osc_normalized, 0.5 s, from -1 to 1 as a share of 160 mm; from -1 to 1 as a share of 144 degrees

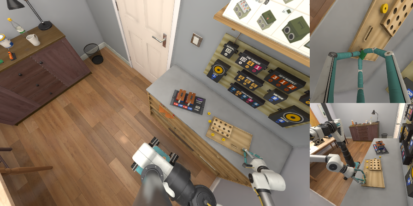R 505 -476 47, 54 16 -82, 82 11 56, 19, tips 0 -11 196, 18 5 198, -17 5 198. Base. Camera 46 26 1045, 31 26 -91, 63 -77 -1

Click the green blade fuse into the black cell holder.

[-0.003, 0.000, -0.058, 0.001, -0.045, 0.007, 0.96, 0.000, 0.000, 0.000, 0.000, 0.000, 0.000, 0.000, 0.000, 0.000, 0.000, 0.000, 0.000]
